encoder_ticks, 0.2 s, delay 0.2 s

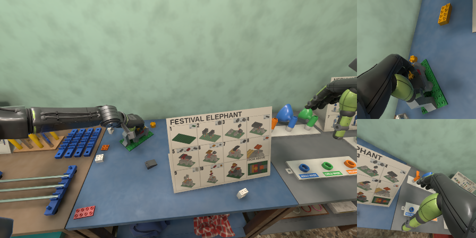R joints 91 67 -56 114 -102 96 -138, 452 -308 355, -1 0 -100, 100 1 -1, 96, tips 15 -12 123, 21 106 124, 4 106 125, -13 107 122, -28 104 102. L joints 99 55 -122 95 61 -33 25, 567 304 78, 13 23 -96, -87 50 0, 16, tips 15 -26 125, 17 -68 125, 6 -45 63, -10 -42 111, -22 -42 51. Torso joints 399. Base. Camera 106 14 597, 75 13 -65, 17 -99 0
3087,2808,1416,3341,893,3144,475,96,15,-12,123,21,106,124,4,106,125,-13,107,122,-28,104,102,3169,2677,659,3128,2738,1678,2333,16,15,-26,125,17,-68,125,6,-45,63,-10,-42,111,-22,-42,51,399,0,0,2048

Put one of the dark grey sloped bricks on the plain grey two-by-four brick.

3087,2808,1416,3341,893,3144,475,96,15,-12,123,21,106,124,4,106,125,-13,107,122,-28,104,102,3167,2677,658,3126,2741,1681,2331,27,15,-17,125,17,-76,125,6,-44,68,-9,-34,86,-22,-40,55,399,0,0,2048
